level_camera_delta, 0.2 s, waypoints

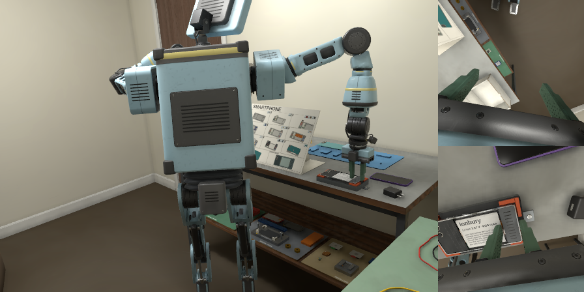R 502 570 1319, 0 100 1, 67 0 -74, 31. L -210 249 1816, 0 100 0, -100 0 4, 110. Base. Camera 613, -2 29 96, 100 9 0

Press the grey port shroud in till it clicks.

R500500500500500500469 L500500500500500500500 B501500500
